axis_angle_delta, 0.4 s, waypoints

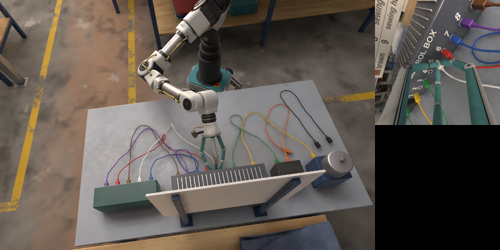R 406 -801 60, 47 -64 -61, -36 49 -79, 8, tips 0 -4 197, 11 9 199, -11 8 199. Base. Camera 505 -1121 1039, -27 40 -87, 88 47 -6

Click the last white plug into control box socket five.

position: -0.3 0.4 0.0; rotation: -0.87 -0.13 -0.47 0.2; gripper: 1.3; thumb: 0.0 -0.2 -0.1; index: 0.3 0.3 -0.1; middle: -0.3 0.2 0.0
